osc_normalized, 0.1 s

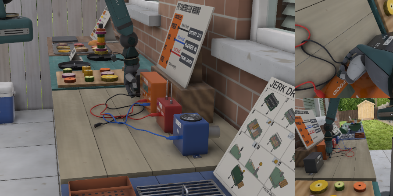R 530 -172 33, -5 -61 -79, 28 75 -60, 5, tips 19 32 106, 19 60 108, 7 45 63. Base. Camera -503 -1612 514, 58 77 -26, 80 -60 1

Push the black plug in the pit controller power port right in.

[-0.002, 0.003, 0.001, 0.000, 0.000, 0.000, 0.90, 0.000, 0.000, 0.000, 0.000, 0.000, 0.000, 0.000, 0.000, 0.000, 0.000, 0.000, 0.000]
